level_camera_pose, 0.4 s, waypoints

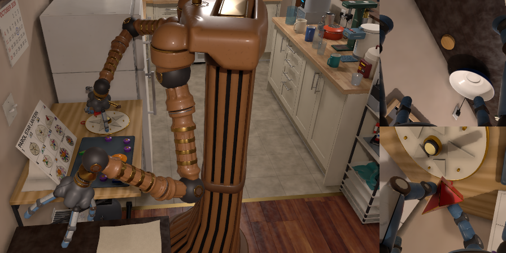R -527 1044 1774, -31 79 53, -83 4 -55, 34, tips 0 -27 178, 136 0 165, 0 27 178, -139 0 161. L -446 946 883, -53 85 -4, 76 50 41, 195, tips 0 110 179, 110 0 179, 0 -110 179, -110 0 179. Base. Camera 1192, 0 55 84, 100 0 0
R368761694469579553417504445034t500500500i500500500m500500500r500500500 L389737471447585496576550541195t500500500i500500500m500500500r500500500 B500500500

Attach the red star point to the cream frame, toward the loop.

R362767708477588542449526418019t500515492m500479489r499500500 L388737471
